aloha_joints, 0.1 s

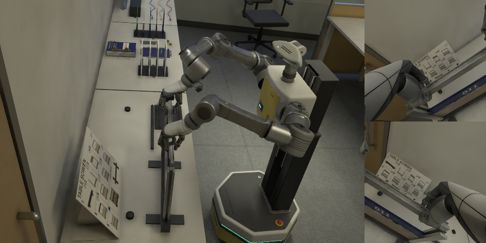R joints 123 13 -84 44 -91 82 -116, 672 197 394, 0 3 -100, 99 -11 0, 13, tips 16 36 134, 25 65 136, 7 65 135, -11 46 60. L joints 105 84 -85 92 98 -65 27, 697 430 393, 0 -4 -100, -99 11 0, 13, tips 16 -36 134, 26 -64 135, 7 -64 135, -11 -47 60. Torso joints 606. Base. Camera 894 1442 1317, -17 -77 -61, -98 15 9
[1.832, 1.474, -1.492, 1.609, 1.719, -1.133, 0.463, 0.12, 0.016, -0.036, 0.134, 0.026, -0.064, 0.135, 0.007, -0.064, 0.135, -0.011, -0.047, 0.060, 2.141, 0.224, -1.458, 0.766, -1.589, 1.437, -2.025, 0.12, 0.016, 0.036, 0.134, 0.025, 0.065, 0.136, 0.007, 0.065, 0.135, -0.011, 0.046, 0.060, 0.606, 0.000, 0.000, 0.000]

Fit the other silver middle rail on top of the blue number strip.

[1.830, 1.474, -1.493, 1.614, 1.715, -1.129, 0.468, 0.00, 0.016, -0.055, 0.127, 0.024, -0.054, 0.131, 0.006, -0.055, 0.131, -0.011, -0.047, 0.060, 2.141, 0.227, -1.459, 0.775, -1.589, 1.436, -2.018, 0.00, 0.017, 0.056, 0.127, 0.024, 0.056, 0.133, 0.006, 0.056, 0.132, -0.011, 0.046, 0.060, 0.606, 0.000, 0.000, 0.000]
